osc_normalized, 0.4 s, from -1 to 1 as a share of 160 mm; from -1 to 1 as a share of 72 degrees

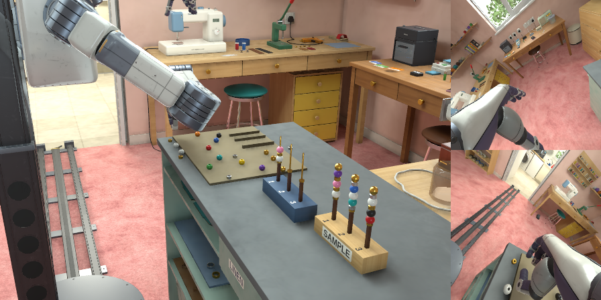R 368 50 53, 0 -1 -100, 13 99 -1, 13, tips 17 27 106, 17 67 107, 6 43 74, -10 40 66, -22 39 59. L 500 375 385, 0 0 -100, -96 -29 0, 96, tips 15 12 123, 21 -106 124, 4 -106 125, -13 -107 122, -28 -104 102. Base. Camera -22 -1452 591, 33 87 -37, 93 -36 0

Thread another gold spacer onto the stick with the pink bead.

[-0.020, 0.070, -0.172, 0.003, -0.001, 0.024, 0.73, 0.000, 0.000, 0.000, 0.000, 0.000, 0.000, 0.000, 0.000, 0.000, 0.000, 0.000, 0.000, 0.000, 0.000, 0.000, 0.000, 0.000, 0.000, 0.000, 0.000, 0.000, -1.00, 0.000, 0.000, 0.000, 0.000, 0.000, 0.000, 0.000, 0.000, 0.000, 0.000, 0.000, 0.000, 0.000, 0.000, 0.000, 0.000, 0.000, 0.000]
